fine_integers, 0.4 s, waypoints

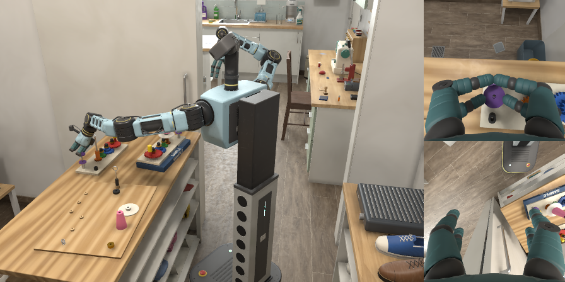R 392 -330 397, 0 0 -100, 0 100 0, 112, tips 19 -66 131, 19 66 131, -19 66 131, -19 -66 131. L 660 467 103, 45 27 -85, 52 -86 0, 0, tips 19 5 109, 19 -8 109, -19 -21 109, -19 21 109. Base. Camera -975 1264 979, 61 -67 -43, -74 -67 -1
39184,-33002,39664,2,-31400,14,11170,1856,-6587,13115,1857,6571,13121,-1857,6571,13121,-1857,-6572,13121,66035,46650,10337,-27830,-7766,-7952,0,1856,542,10867,1857,-783,10871,-1857,-2100,10914,-1857,2066,10918,0,0,0

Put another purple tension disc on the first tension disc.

39200,-33004,39656,0,-31389,-2,11170,1856,-6583,13116,1857,6567,13123,-1857,6567,13122,-1857,-6567,13123,66120,46702,7604,-27821,-7769,-7978,0,1856,466,10778,1857,-651,10771,-1857,-1711,10716,-1857,1675,10718,0,-1,1
